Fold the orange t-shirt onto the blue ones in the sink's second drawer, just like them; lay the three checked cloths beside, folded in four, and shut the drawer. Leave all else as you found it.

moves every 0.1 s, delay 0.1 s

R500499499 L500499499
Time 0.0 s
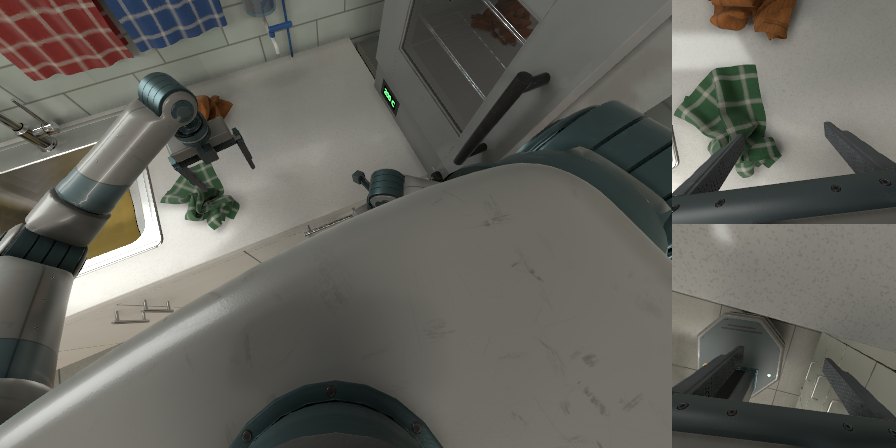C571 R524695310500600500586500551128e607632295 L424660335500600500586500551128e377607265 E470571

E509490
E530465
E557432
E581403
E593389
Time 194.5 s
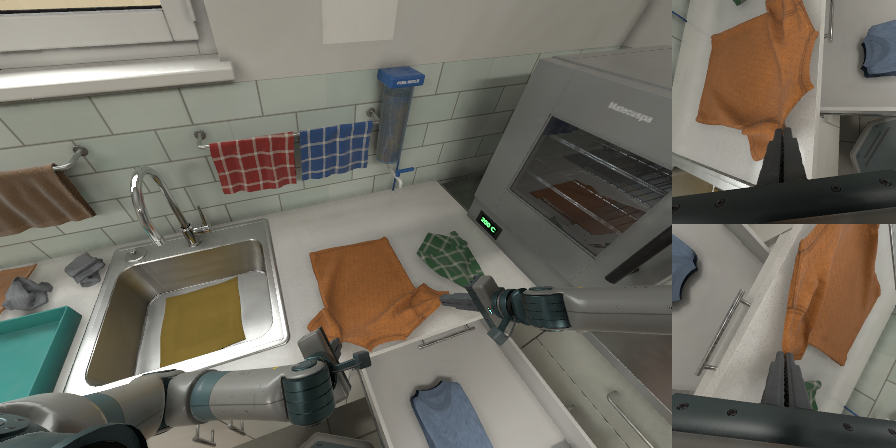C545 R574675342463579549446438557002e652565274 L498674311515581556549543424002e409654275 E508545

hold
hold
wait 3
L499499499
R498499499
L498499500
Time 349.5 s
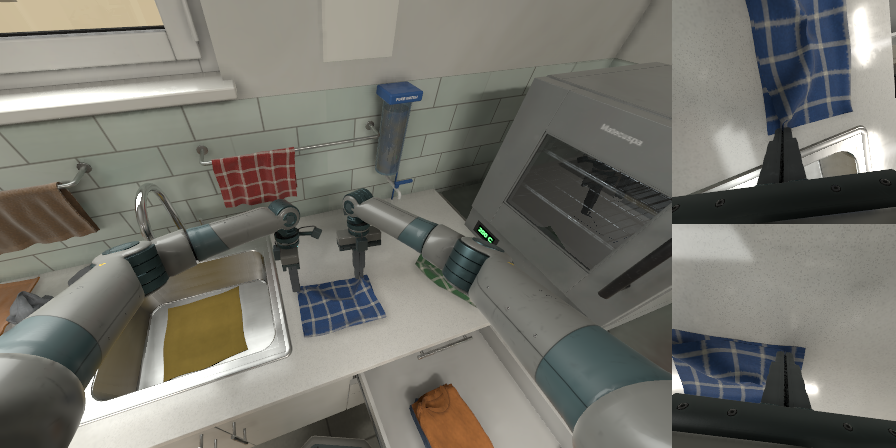C545 R515688370505596473598500521002e566608322 L465688358506596473520473406002e399608319 E503545

R500501500
hold
hold
hold
R502499500500501500510 L500499500500500501510
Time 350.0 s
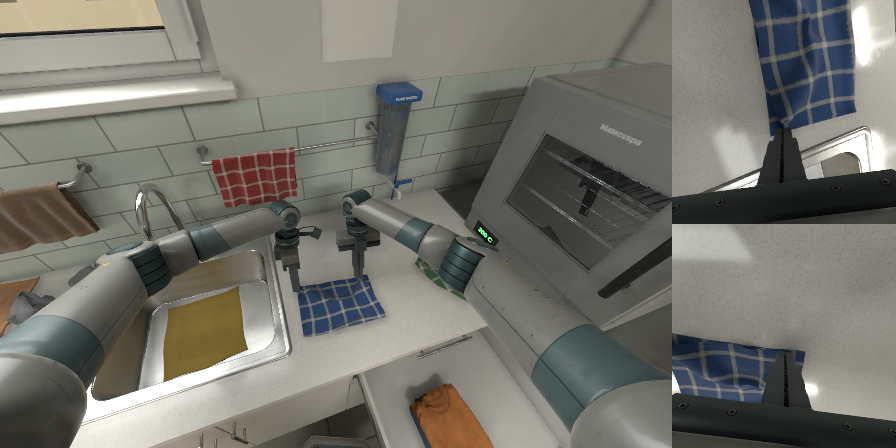C545 R515689371506596474598500521002e563608323 L465689359506596473520473406002e400609319 E503545

R504499500500501500518 L500499502500500501512
R506499501 L500499504
R509499502500500500513 L500500506500500500509
R509499503 L499499507
R509497503500500500504 L499497508501500500504
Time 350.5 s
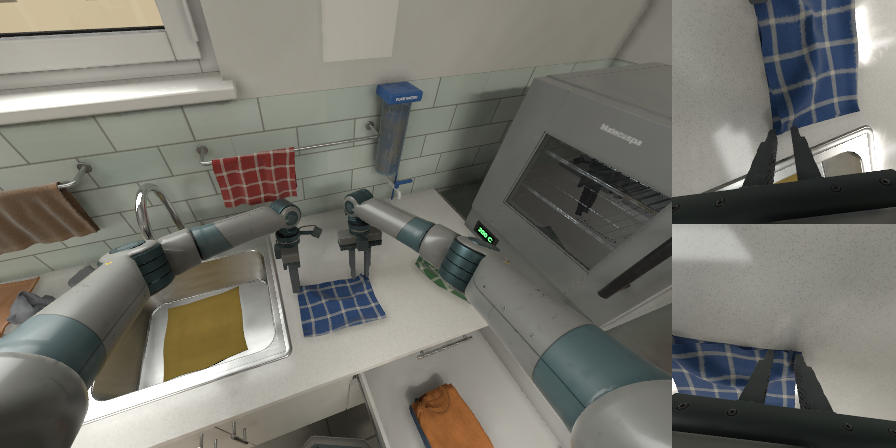C545 R517689372506596473598500520033e564607323 L465689360505596473520473406023e401608320 E503545

R508491503503500501500 L499491508504500501500
R506485502507500502500 L499485507508501502503
R504479500510500502500 L499480506513501502500e486488501
R501476496512500502500e534498496 L499477505515502502500
R496477488511500502500e532499495 L500479502512507501500
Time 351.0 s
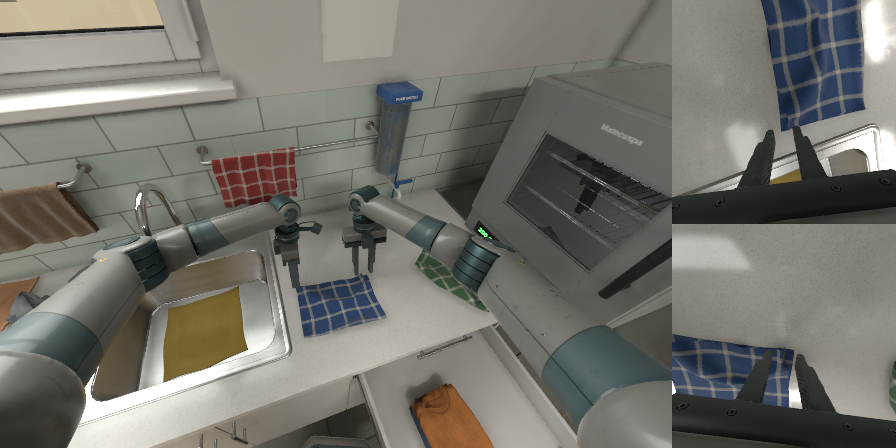C545 R519686373504598479598500520037e570607322 L464686363504598480520479404030e399606320 E503545

R491480481509500502500 L500482500508513500500
R486485475508500503500 L500487498505519500500
R484488471507500502500 L500489498504521500504
R482490468507500502500 L501491497504522500500
R481490466507499502500 L501491497504522499500
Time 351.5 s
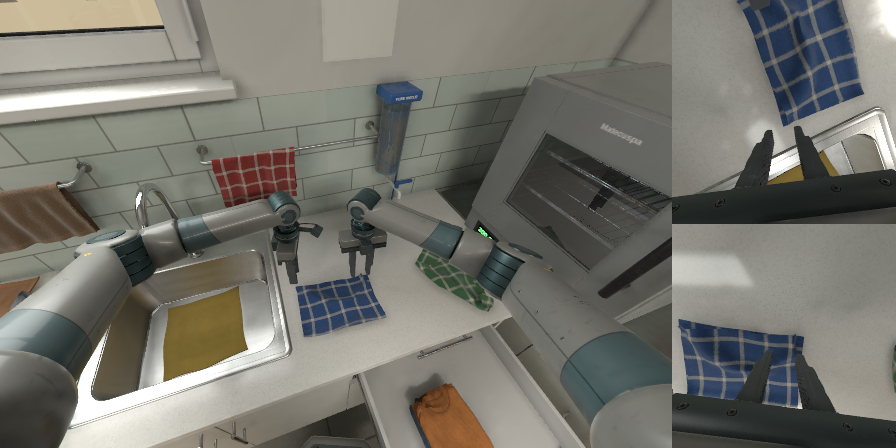C545 R516679367501600492598500520037e582608319 L464679364501600492503492400034e395602320 E503545

R482490466507499502500 L501491496503522499500
R482490466507499502500 L501491496503522499500
R481491466507500502500 L501491496503522500500
R481491468507500502500 L501492496503522500503
R480493469506500502500 L502493497503522500500
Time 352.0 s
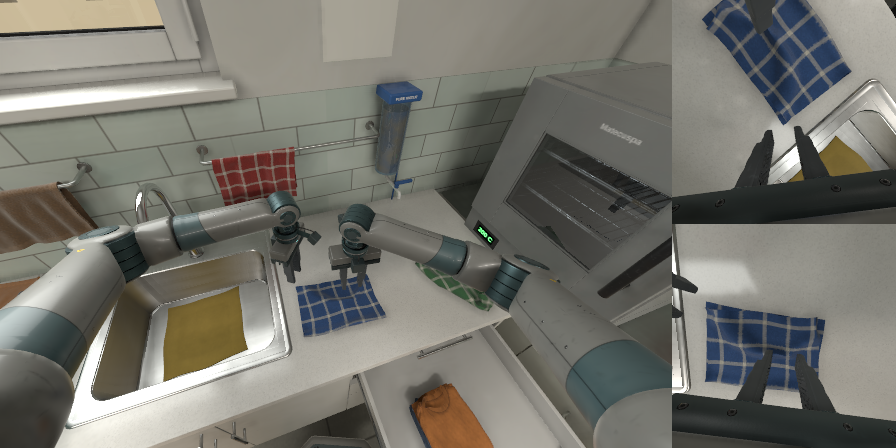C545 R507675353499600504598500521037e586612316 L464676363500600497470497405034e393599321 E503545

R480495471505499501500 L502496497503522499500
R478499475502499500500 L503499497502523499500
R477502479 L502502497501523499500
R475505481498500499500 L503504497501523499500
R475506482497500498500 L503505497500522499500
